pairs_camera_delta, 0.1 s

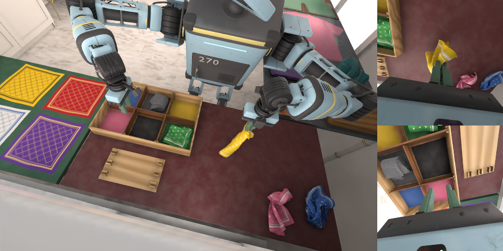R -260 -78 706, -8 53 85, -22 82 -53, 30. L 239 11 675, -9 51 86, 96 26 -5, 3. Base. Camera 793, 9 -51 -86

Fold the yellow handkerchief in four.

R: position x=-31 y=-8 z=-4 rotation rx=+0.5 ry=-0.1 rz=+0.1 | L: position x=+7 y=-18 z=-8 rotation rx=+0.1 ry=-0.8 rz=-1.3 grip=+1
